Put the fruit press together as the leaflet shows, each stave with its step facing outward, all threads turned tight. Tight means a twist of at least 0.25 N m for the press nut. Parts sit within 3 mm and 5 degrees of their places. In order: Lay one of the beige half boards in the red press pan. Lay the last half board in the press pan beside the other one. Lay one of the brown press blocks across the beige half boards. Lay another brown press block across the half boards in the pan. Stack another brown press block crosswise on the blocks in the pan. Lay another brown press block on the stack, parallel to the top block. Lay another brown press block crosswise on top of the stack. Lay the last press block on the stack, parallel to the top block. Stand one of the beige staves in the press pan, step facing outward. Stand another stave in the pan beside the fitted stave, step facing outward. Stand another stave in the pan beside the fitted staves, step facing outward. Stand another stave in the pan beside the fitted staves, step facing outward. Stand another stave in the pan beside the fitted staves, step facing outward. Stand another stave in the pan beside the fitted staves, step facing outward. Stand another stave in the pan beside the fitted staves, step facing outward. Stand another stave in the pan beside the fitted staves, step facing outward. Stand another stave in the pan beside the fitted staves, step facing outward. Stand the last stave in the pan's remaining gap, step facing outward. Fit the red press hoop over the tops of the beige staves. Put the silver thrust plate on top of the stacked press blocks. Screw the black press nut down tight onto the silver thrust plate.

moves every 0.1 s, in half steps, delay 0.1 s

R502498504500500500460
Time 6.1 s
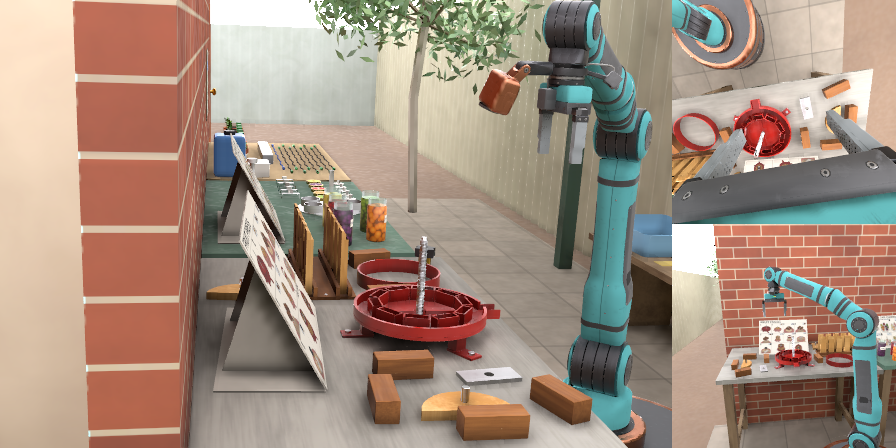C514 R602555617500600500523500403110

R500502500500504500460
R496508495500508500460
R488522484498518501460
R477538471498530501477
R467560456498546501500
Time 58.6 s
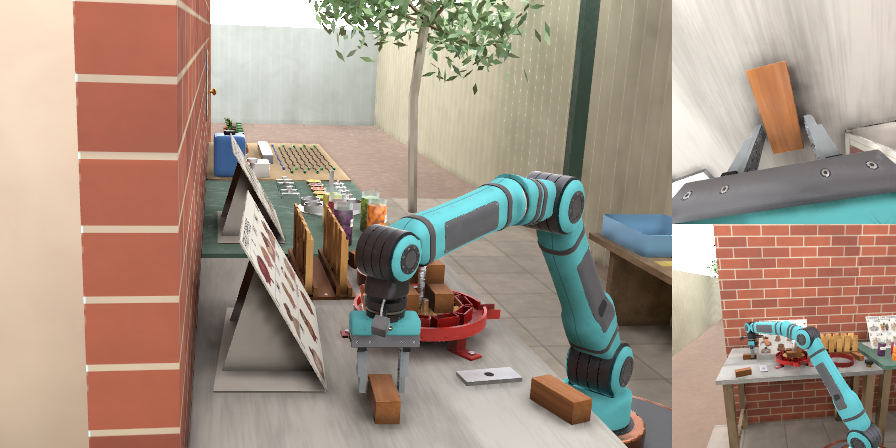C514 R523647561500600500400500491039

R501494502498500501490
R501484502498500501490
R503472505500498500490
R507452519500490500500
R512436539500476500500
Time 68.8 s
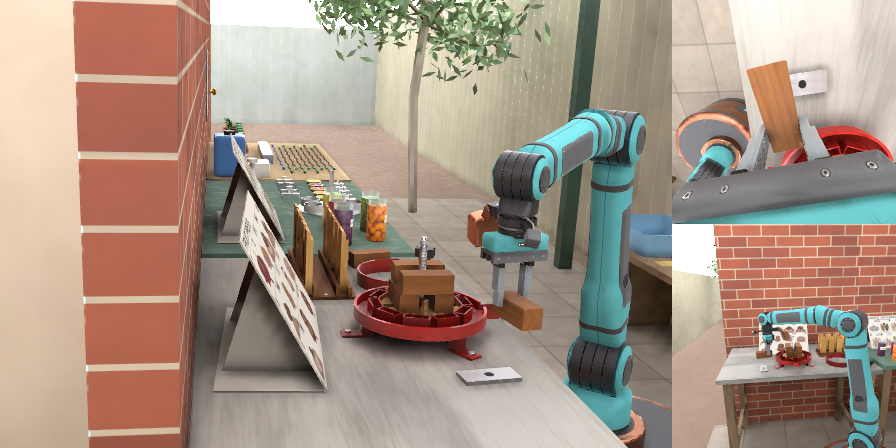C514 R580618606500600500405500468039

R450436640500514500500
R448440641500514500500
R445444638501514502500
R438454634501514502500
R432466626503514501500
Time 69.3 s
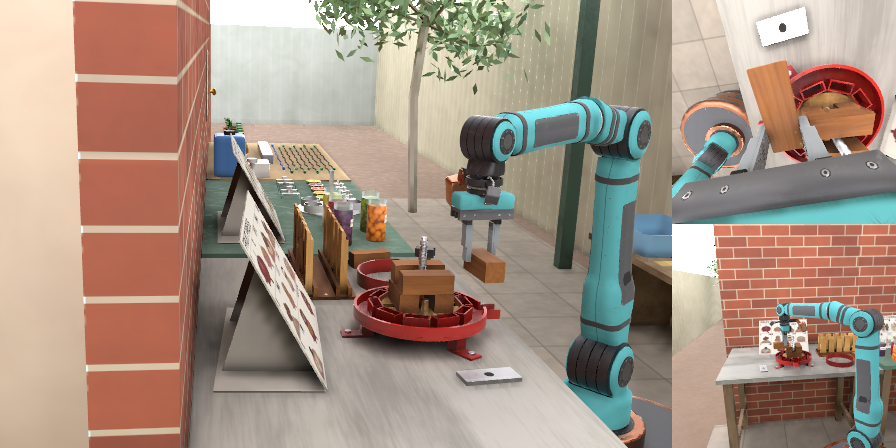C514 R569606634500600499403500477039

R431486600503512501500
R434504570503510501500
R447518537
R462524514
R480516501
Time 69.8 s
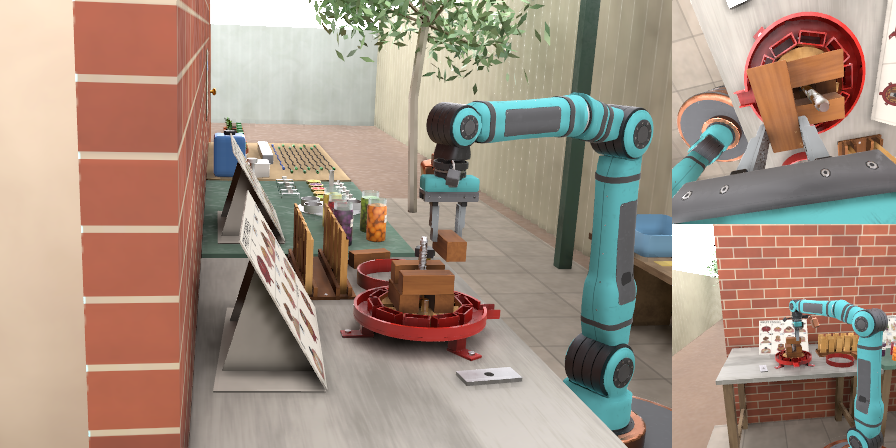C514 R556605650500600500401500484039

hold
R498500501
hold
hold
hold
R501506502
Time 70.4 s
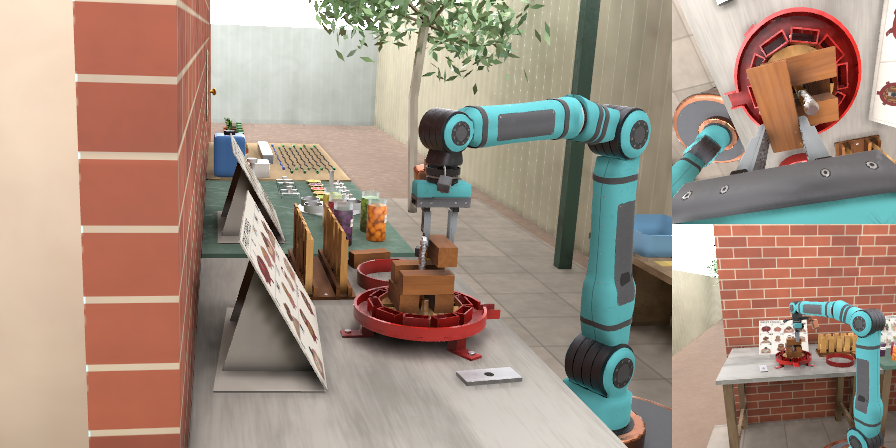C514 R554607650500600501401500485039

R502514504
R502518504
R502516504
hold
hold
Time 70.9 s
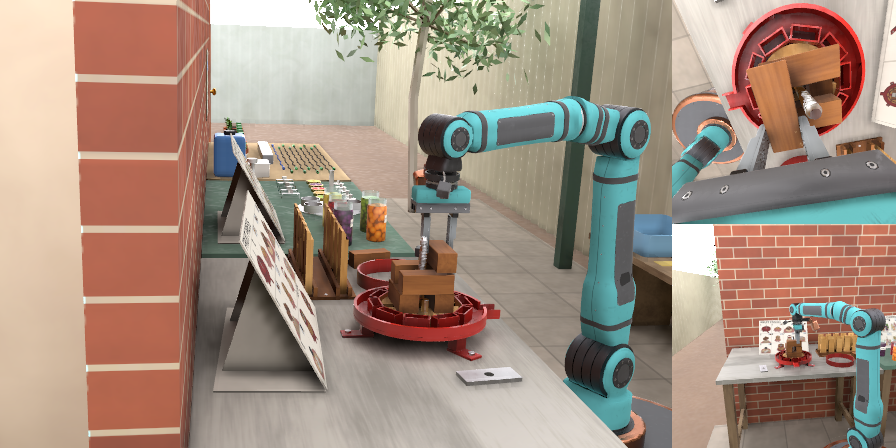C514 R554610650500600501401500485039

R503498501
R503498501
hold
hold
R501498502500500500510
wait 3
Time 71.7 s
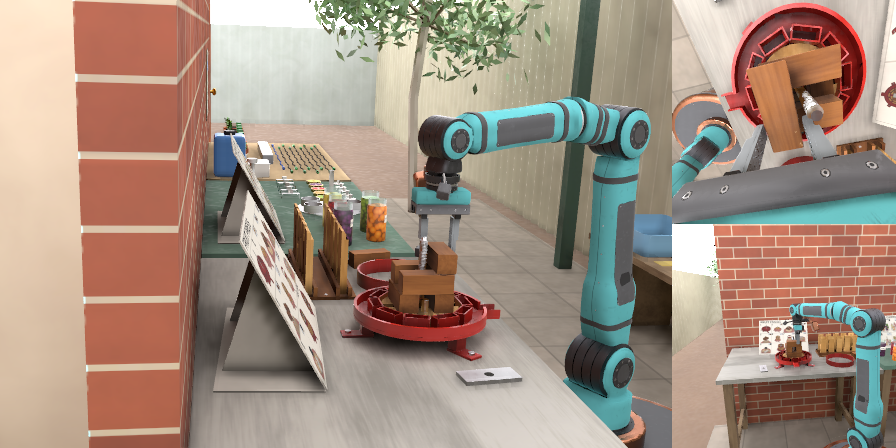C514 R554611650500600501401500485049

R501492502
R502480504
R502464504
R502452508
R496452524500498500500
R490464552
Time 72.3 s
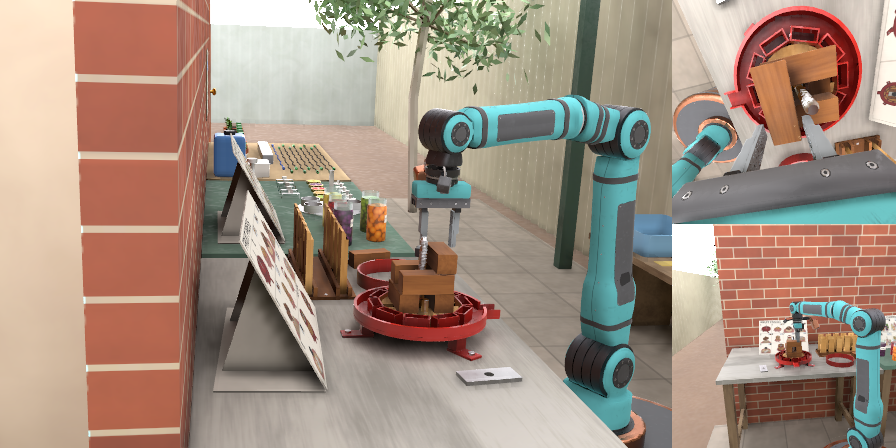C514 R554606650500600501401500485049

R481482585500496500540
R475502614500494500540
R471518636500492500540
R468528645500492500538
R465536648500492500500
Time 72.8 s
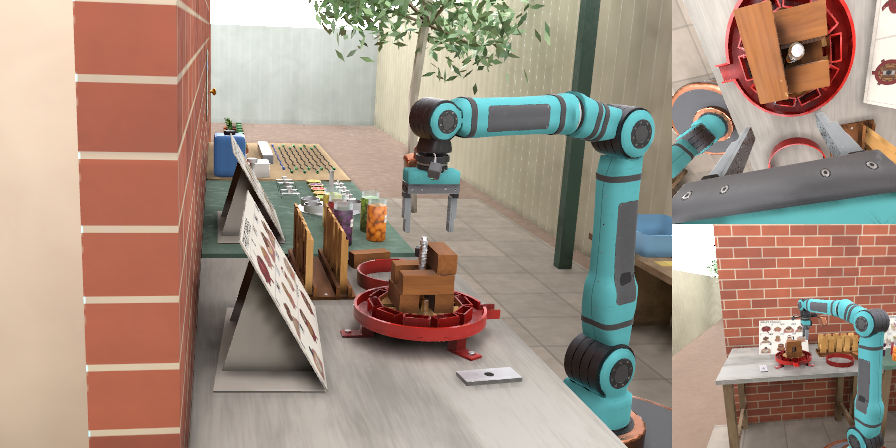C514 R549604670500600500402500481101

R465540648501492502500
R468542649501492502500
R468544649501492502500
R468546649503492501500
R467548647503492501500
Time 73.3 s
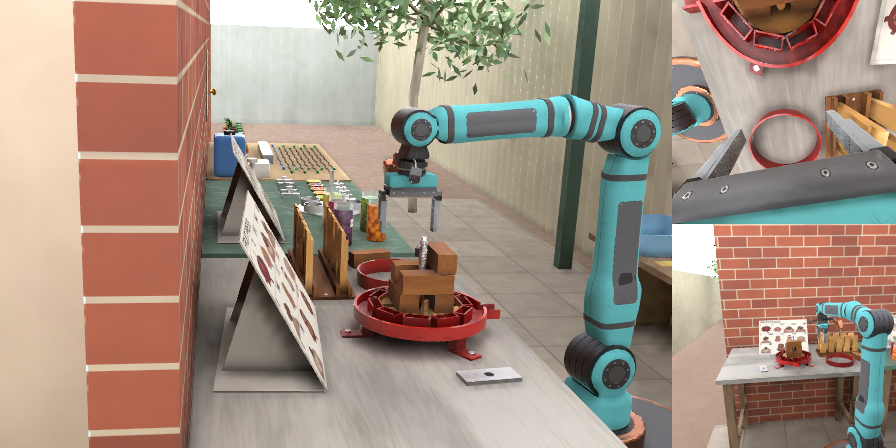C514 R541613699500600499403500475110

R467550647503492501500
R466550645501492502500
R466552645501492502500
R466552645503492501500
R468552645503492501500
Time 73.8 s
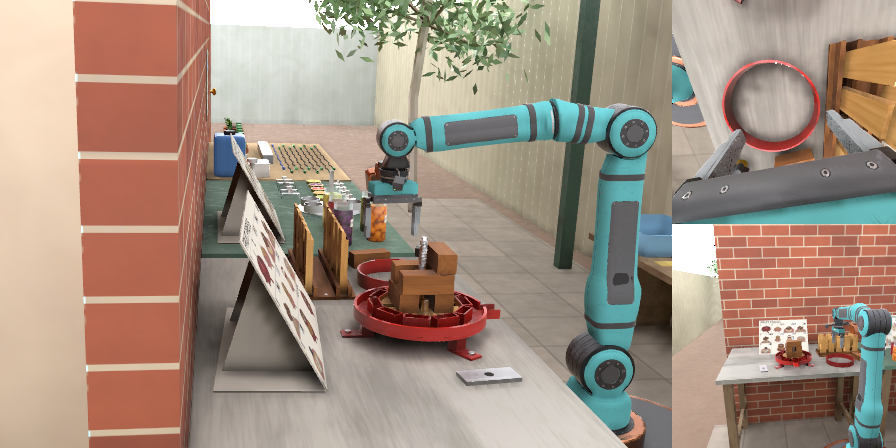C514 R534623729500600499405500469110

R468554645503492501500
R469552637503492501500
R472546625
R478538602503494501500
R485528574
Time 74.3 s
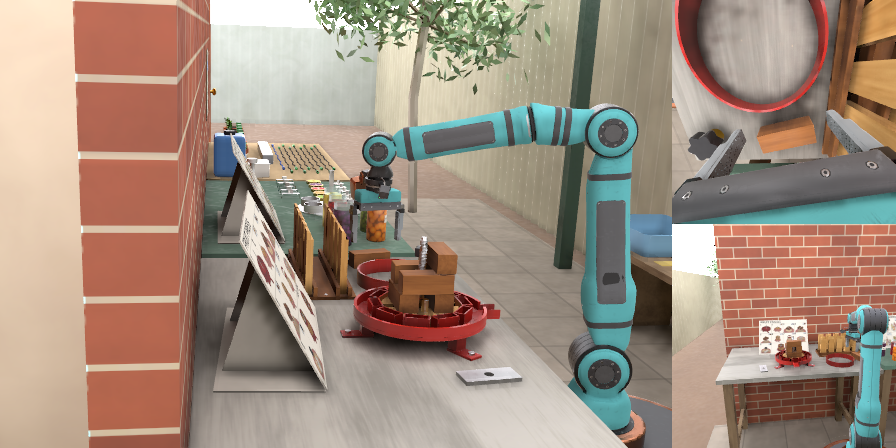C514 R527634757500600499407500464110

R491516545
R495508522
hold
R503498501500500500500
hold
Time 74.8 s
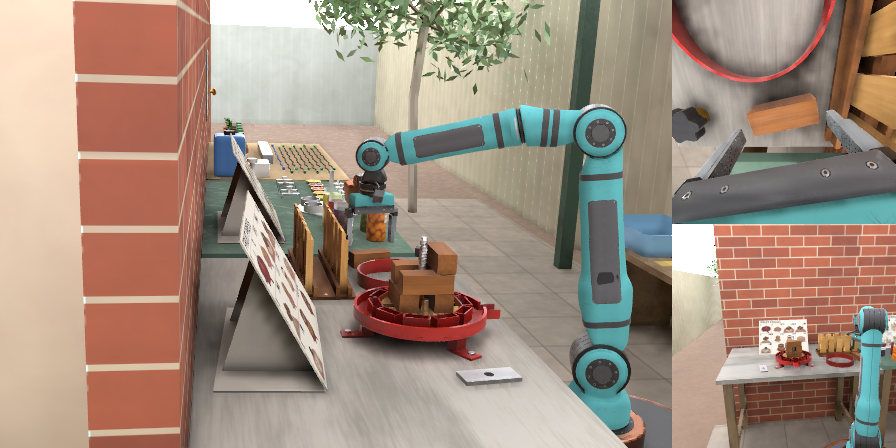C514 R525637764500600500407500463110

hold
R502508499
R502520499
R502532499
R502538499
R502538499
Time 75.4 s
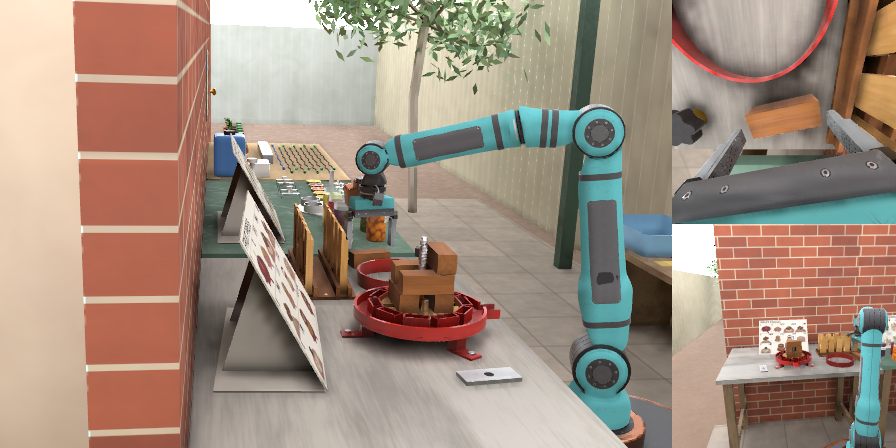C514 R525641765500600500407500463110

R502534499
R502524499
R502510499500500500460
R504502498500500500460
R504498498500500500460
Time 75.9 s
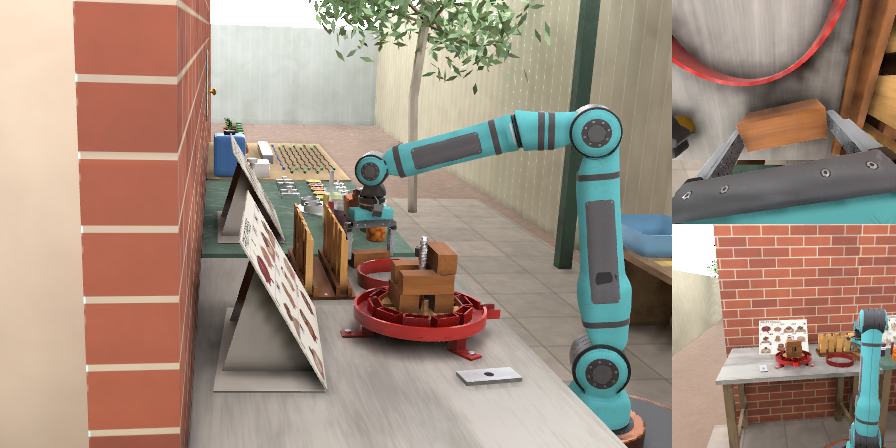C514 R525647765500600500407500463103

R504498498500500500490
R502496499500500500490
R502486499500500500490
R501470497
R502442486501496502500
R503416470501490502500
